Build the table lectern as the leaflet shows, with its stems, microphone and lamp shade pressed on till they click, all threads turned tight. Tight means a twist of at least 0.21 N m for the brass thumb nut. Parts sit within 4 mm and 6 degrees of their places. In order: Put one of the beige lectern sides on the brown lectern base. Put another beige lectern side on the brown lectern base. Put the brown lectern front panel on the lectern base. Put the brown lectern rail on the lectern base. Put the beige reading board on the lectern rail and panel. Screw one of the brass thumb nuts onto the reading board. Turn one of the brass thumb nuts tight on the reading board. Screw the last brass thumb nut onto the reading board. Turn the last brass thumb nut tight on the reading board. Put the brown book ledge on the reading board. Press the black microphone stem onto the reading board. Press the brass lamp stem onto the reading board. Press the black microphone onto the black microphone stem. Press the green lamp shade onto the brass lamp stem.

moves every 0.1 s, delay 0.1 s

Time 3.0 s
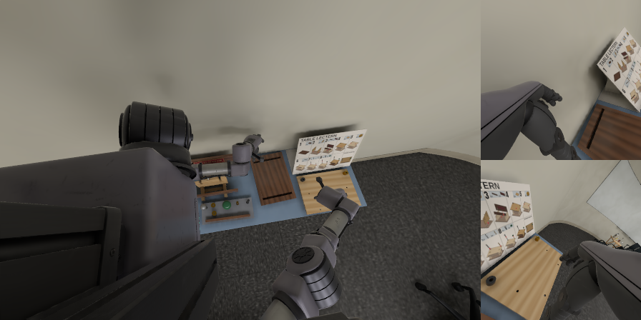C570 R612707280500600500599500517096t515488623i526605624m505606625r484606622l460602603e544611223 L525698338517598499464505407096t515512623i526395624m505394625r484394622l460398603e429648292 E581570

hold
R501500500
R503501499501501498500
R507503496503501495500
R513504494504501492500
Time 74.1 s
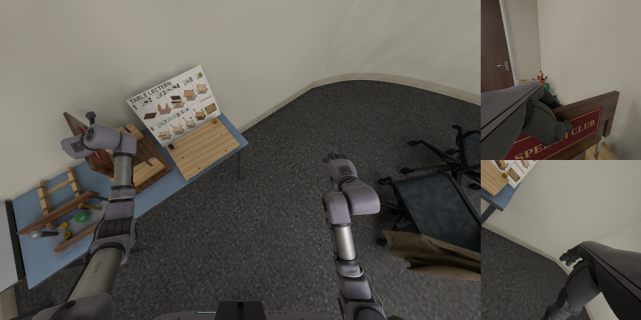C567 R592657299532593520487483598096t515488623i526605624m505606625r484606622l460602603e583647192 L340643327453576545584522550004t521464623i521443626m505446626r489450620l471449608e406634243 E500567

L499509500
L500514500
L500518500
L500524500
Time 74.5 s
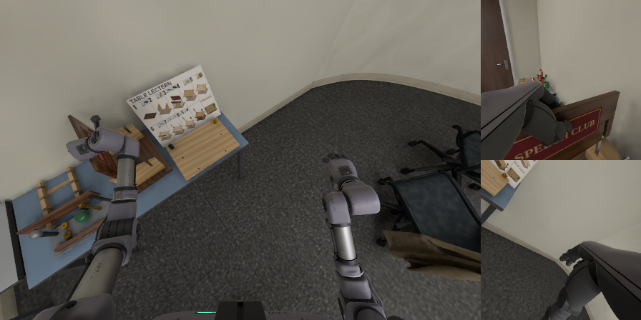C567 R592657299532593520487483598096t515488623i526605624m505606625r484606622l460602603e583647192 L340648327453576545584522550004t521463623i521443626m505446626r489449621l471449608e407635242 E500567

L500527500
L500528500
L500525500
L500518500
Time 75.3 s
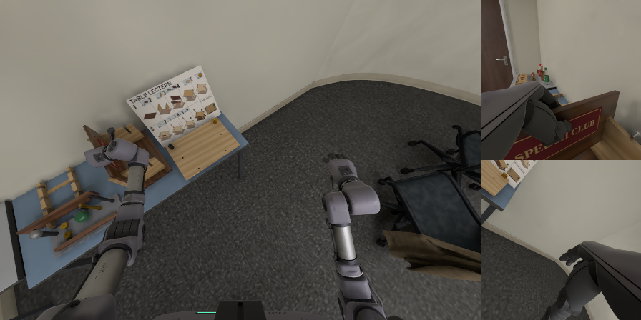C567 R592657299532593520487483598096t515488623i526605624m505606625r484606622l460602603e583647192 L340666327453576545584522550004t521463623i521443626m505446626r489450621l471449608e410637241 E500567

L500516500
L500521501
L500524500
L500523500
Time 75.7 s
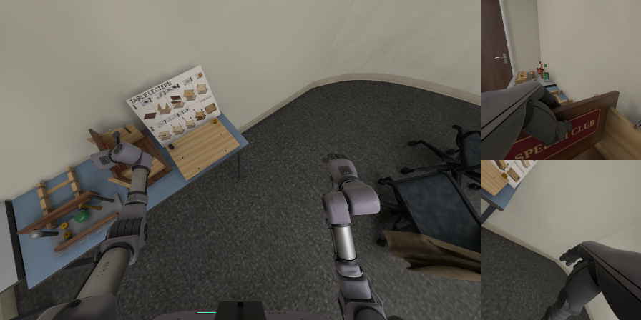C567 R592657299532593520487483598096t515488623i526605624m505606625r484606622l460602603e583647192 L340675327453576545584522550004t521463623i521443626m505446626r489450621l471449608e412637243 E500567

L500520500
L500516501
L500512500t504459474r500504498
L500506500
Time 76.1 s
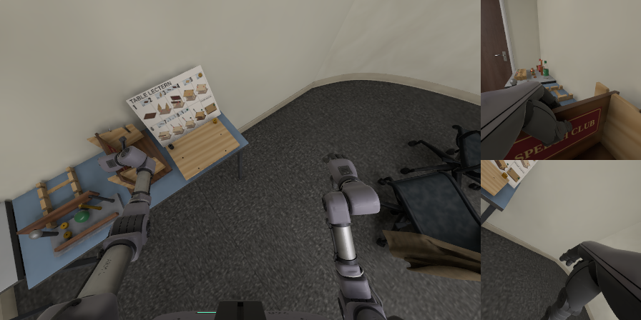C567 R592657299532593520487483598096t515488623i526605624m505606625r484606622l460602603e583647192 L340682327453576545584522550004t521463623i521443626m505446626r489450621l471449608e413636245 E500567

hold
hold
hold
L500501500500499500500t501477490i499516494m500507496r500502499
L500500500t499500500i500501500m500501500r500501500
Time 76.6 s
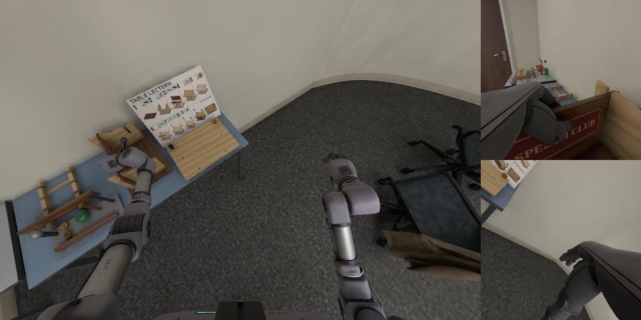C567 R591657299532593520487483598096t515488623i526605624m505606625r484606622l460602603e583647192 L340683327453576545584522550004t522463623i521443626m505447625r489450620l471449608e414636245 E500567

Lt500501500i500499500m500499500r500499500l500499500
hold
L500500500t500499499i500499499m500499499r500499500l500498500
L500499500t500500499m500499500r500498500l500498500
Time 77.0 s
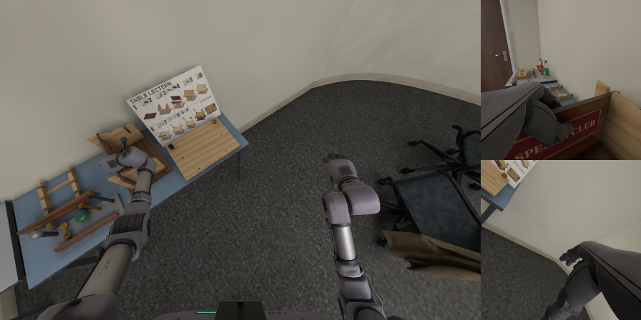C567 R592657300532593520487483598096t515488623i526605624m505606625r484606622l460602603e583647192 L340683327453576544583522551009t522466623i521441626m505445626r489449621l471448608e414636245 E500567

L501497499t500504500i500495500m500495500r500495500l499494500
L502493498t496508501i501491500m500490500r499491500l498490501
L503488497t494511501i501490499m500488499r499485501l497486501
L504483496t494511501i501491499m500488500r499489501
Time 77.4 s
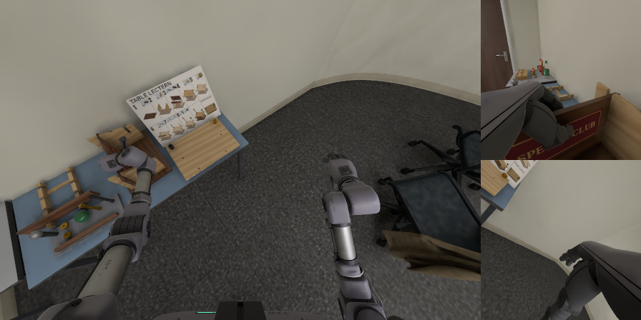C567 R592657299532593520487483598096t515488623i526605624m505606625r484606622l460602603e583647192 L341680327452576545583522551024t519473624i522433626m505436625r488440621l469438609e413637243 E500567

L508474494499502500500t497506501m500492500r499488501l498490500
L513466492498505500500t498502500l499493500
L522464491494514498500
L530465492490523497500
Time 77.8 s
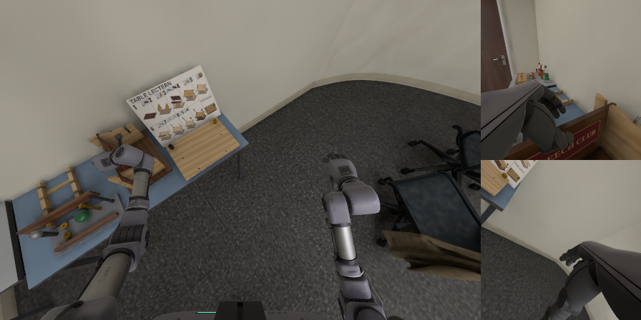C567 R592657300532593520487483598096t515488623i526605624m505606625r484606622l460602603e583647192 L347667323458578546588523541036t515479624i523428625m505428625r487428622l467428609e411641233 E500567

L535469494488529499500
L537473496488532501500
L537475496490533503500
L536475496491533505500
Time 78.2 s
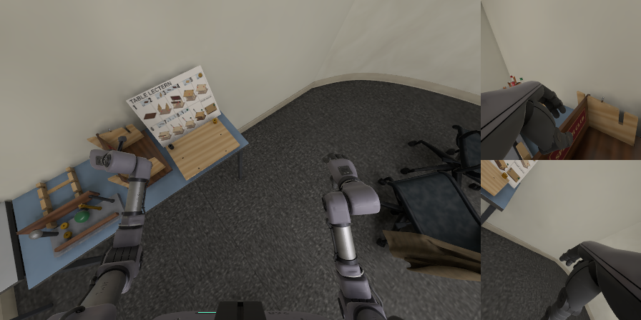C567 R592657300532593520487483598096t515488623i526605624m505606625r484606622l460602603e583647192 L361656321476585546596527501036t515478624i523428625m505428625r487428622l466427609e409644223 E500567

L536476496492533507500
L536477497494532509500
L537477496496532511500
L538477496497532513500
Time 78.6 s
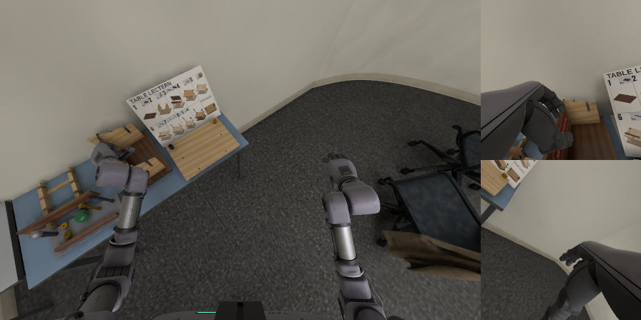C567 R592657300532593520487483598096t515488623i526605624m505606625r484606622l460602603e583647192 L379645319487588545578537449036t515478624i523428625m505428625r487428622l466427609e404644209 E500567

L537477496499531515500
L538476496501531517500
L539477495503530518500
L539478495505528519500
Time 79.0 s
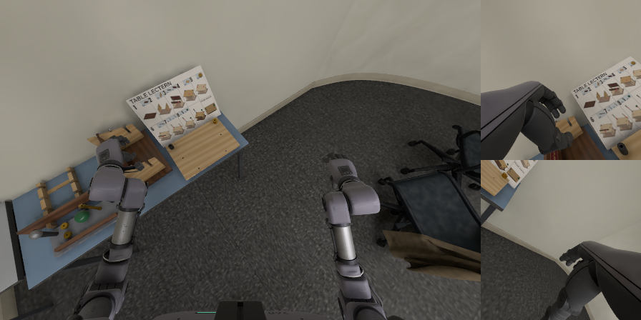C567 R592657299532593520487483598096t515488623i526605624m505606625r484606622l460602603e583647192 L393636317487586550544550425036t515478624i523428625m505428625r487428622l466427609e402643202 E500567

L539477495507527520500
L538478495509525520500
L535480495511521519500
L530483496511518517500
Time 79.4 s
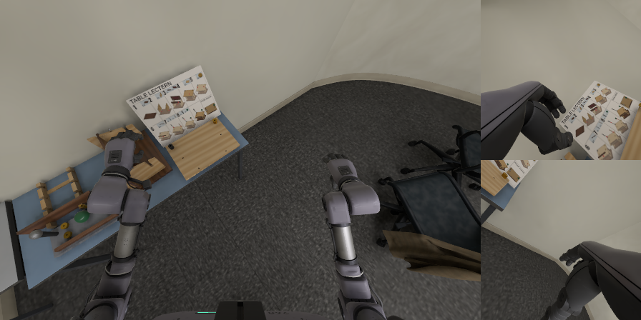C567 R591657299532593520487483598096t515488623i526605624m505606625r484606622l460602603e583648192 L411625315483573566492566425036t515478624i523428625m505428625r487428622l466427609e408646195 E500567

L525486497510514514500
L517489498508510511500
L510494499505505506500
hold
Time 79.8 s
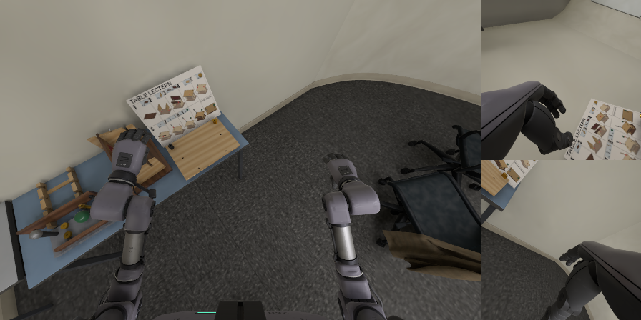C567 R592657299532593520487483598096t515488623i526605624m505606625r484606622l460602603e583648192 L419620314483563576470570435036t515478624i523428625m505428625r487428622l466427609e413648193 E500567

hold
hold
hold
hold
B500503501
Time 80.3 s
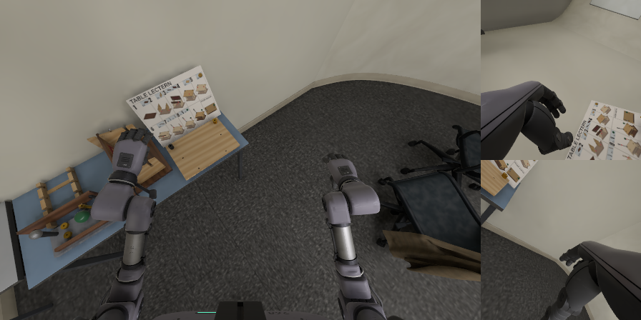C567 R592657299532593520487483598096t515488623i526605624m505606625r484606622l460602603e583647192 L419620314483562576470571436036t515478624i523428625m505428625r487428622l466427609e413648193 E500567

B500508502
B500513504
B501519506
B501524508
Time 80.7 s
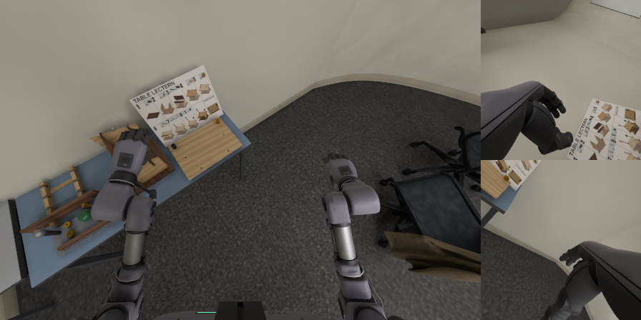C567 R590656304531593521486483598096t515488623i526605624m505606625r484606622l460602603e584646196 L418619316482562576471571435036t515478624i523428625m505428625r487428622l466427609e414647195 E500567

B501529509
B500534511
B500539512
B501544513
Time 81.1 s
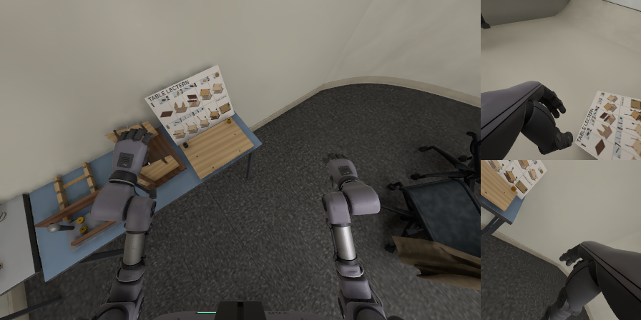C567 R585657303531593521486483598096t515488623i526605624m505606625r484606622l460602603e578648196 L413620316482562576471571435036t515478624i523428625m505428625r487428622l466427609e408648194 E500567

B501549515
B501553517
B500556518
B500560519
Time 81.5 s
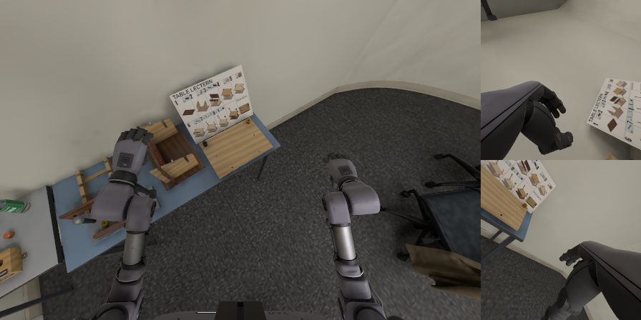C567 R586659304532593521486483598096t515488623i526605624m505606625r484606622l460602603e579649196 L414622316482562576471571435036t515478624i523428625m505428625r487428622l466427609e409649195 E500567

B501564520
B501565520
B501569521
B500572522
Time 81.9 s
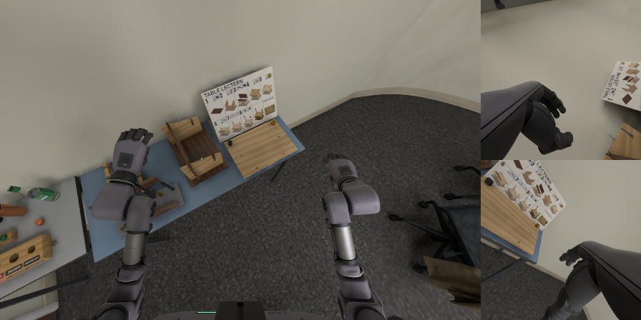C567 R593655306532593520487483598096t515488623i526605624m505606625r484606622l460602603e588645198 L420618320483562576470571436036t515478624i523428625m505428625r487428622l466427609e418646199 E500567

B500573523
B500573523
B501573523
B501576524
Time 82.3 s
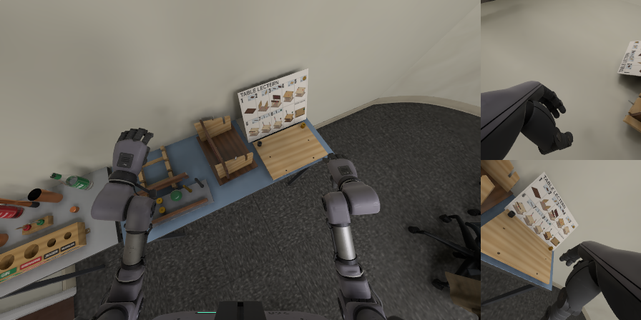C567 R579660306531593521484483597096t515488623i526605624m505606625r484606622l460602603e574650199 L407623315481562576472571435036t515478624i523428625m505428625r487428622l466427609e404651193 E500567

B500577524
B500574524
B500573523
B500574523
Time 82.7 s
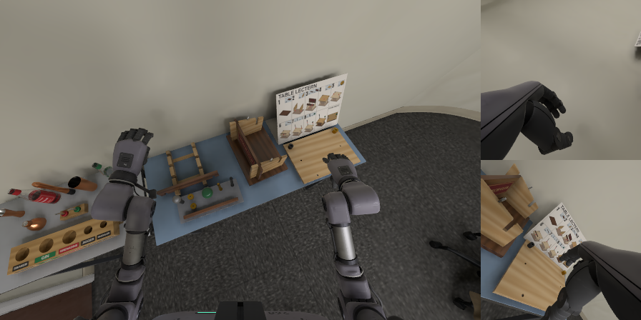C568 R582659305531593521484483597096t515488623i526605624m505606625r484606622l460602603e577649197 L410622313480562576473571435036t515478624i523428625m505428625r487428622l466427609e408649191 E500567

B501573523
B501571523
B501567521
B500566520
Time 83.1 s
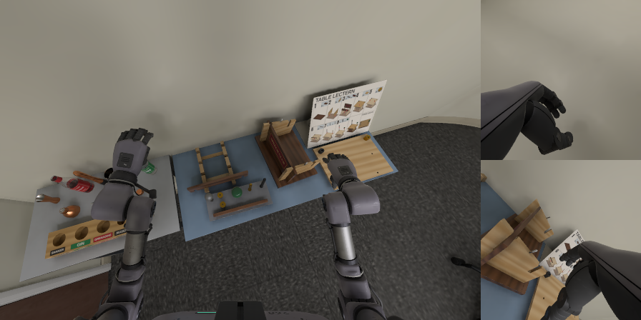C567 R586659301531593521486483598096t515488623i526605624m505606625r484606622l460602603e583649193 L413621313482562576471571435036t515478624i523428625m505428625r487428622l466427609e413649192 E500567

B500562519
B500560519
B501555517
B501550516
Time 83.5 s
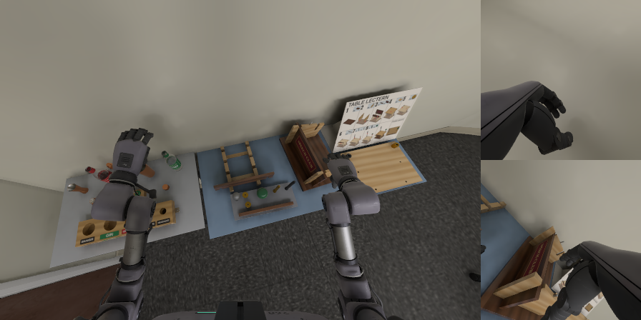C566 R585657307532593520487483598096t515488623i526605624m505606625r484606622l460602603e577647199 L413620322483562576470571436036t515478624i523428625m505428625r487428622l466427609e407647200 E500567

B501546515
B501542513
B501538511
B500533510
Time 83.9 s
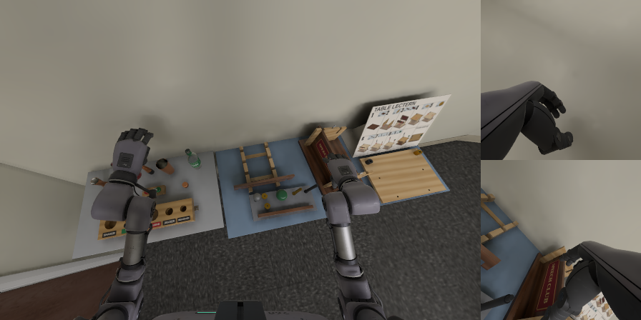C567 R587658303531593521486483598096t515488623i526605624m505606625r484606622l460602603e580649196 L415621316482562576471571435036t515478624i523428625m505428625r487428622l466427609e411649195 E500567

B500527509
B500522507
B501517505
B501512504
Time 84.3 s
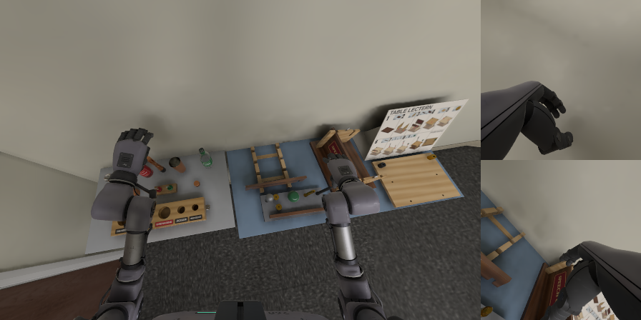C567 R593657304532593520487483598096t515488623i526605624m505606625r484606622l460602603e586647196 L421619318483562576470571436036t515478624i523428625m505428625r487428622l466427609e416647197 E500567

B500506502
hold
hold
hold
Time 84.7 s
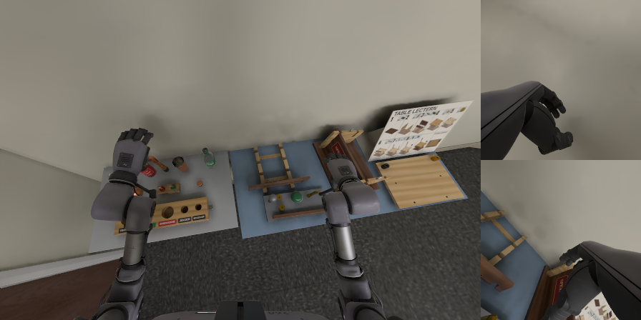C567 R594658302532593520487483598096t515488623i526605624m505606625r484606622l460602603e585648194 L421621316483562576470571436036t515478624i523428625m505428625r487428622l466427609e416648194 E500567

hold
hold
hold
R490508501497499505500t500502501i500499501m500498500r500498500l500499501
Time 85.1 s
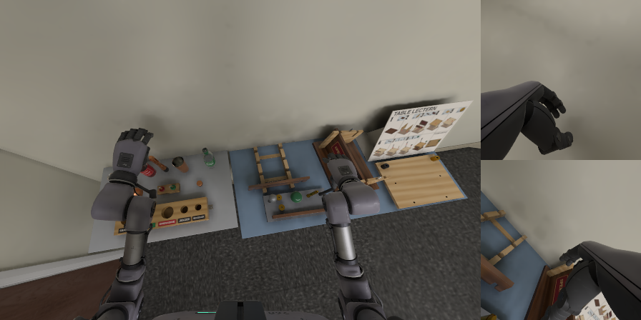C567 R593658302532593520487483598096t515488623i526605624m505606625r484606622l460602603e585648194 L421621316483562576470571436036t515478624i523428625m505428625r487428622l466427609e416648194 E500567

R478518501495497511500t500505501i500495501m500495500r500495500l501496502
R467525502493496516500t500508501i499492501m500492500r501492500l501494503
R462529502491495520500t500510501i499491500m500490500r501490500l502493503
R457533502491495523500t500510500i499494499m500489500r501489500l501494503
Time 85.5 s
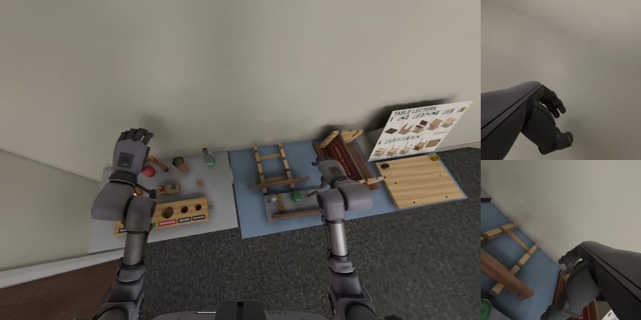C567 R582666302514598513485489598089t515494624i525596627m505600625r484600622l461597606e580650196 L421621316483562576470570436036t515478624i523428625m505428625r487428622l466427609e416648194 E500567

R454536502491494524500t500511500m500489500r501489500l501494502
R454536501492494524500t500511500i500496499m500489500r501489500l501494502
R460532502493495522500t500511500i499493500m500489500r501489500l502492502
R468526502494497518500t500511500i499490500m500488500r501489500l502491501
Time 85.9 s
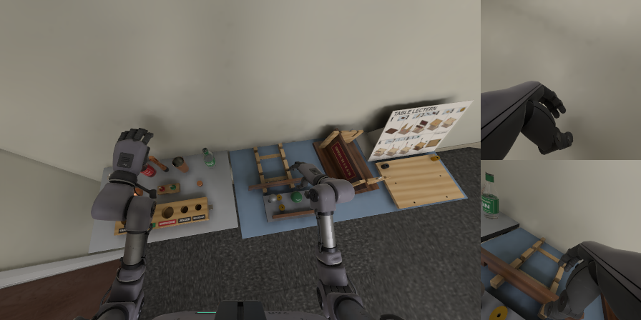C567 R560683302476597499479496598063t515509625i524589626m505585625r486584622l463588609e571653200 L421621316483562576470570436036t515478624i523428625m505428625r487428622l466427609e416649194 E500567

R475520501496498514500t500511500i499490500m500488500r501489500l502490501
R486511500498499508500t500509500i499490500m500495500r500495500l502490500
R495504500499499503500t500502500i499490500m500495500r500495500l501496500
R500500500t500502500i500495500l501497500
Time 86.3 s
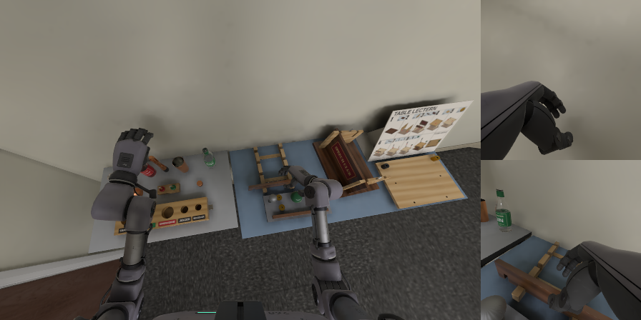C567 R552688302463593494477497597042t515519625i523578626m505575625r487575622l466577610e569653202 L421621316483562576470570436036t515478624i523428625m505428625r487428622l466427609e416649194 E500567

Rt500499500m500499500l501497500
Rt500510499i500495499m500497500
Rt500501500i500498500m500499500l500501500
Rt500504499i500497499l500499500
